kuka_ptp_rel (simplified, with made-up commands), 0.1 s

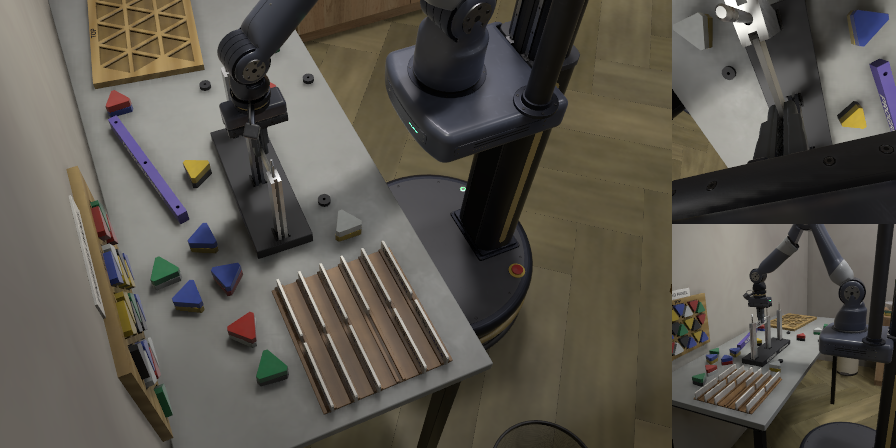R joints -8 39 92 0 51 99, 492 64 202, -2 0 -100, 100 -1 -2, 4. Torso joints 587. Base. Camera 676 913 1167, -21 -53 -82, -93 38 -1

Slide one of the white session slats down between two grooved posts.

PTP_REL {A1 0.12, A2 2.93, A3 -0.47, A4 0.25, A5 -1.61, A6 -0.30}
GRIP(0.0)
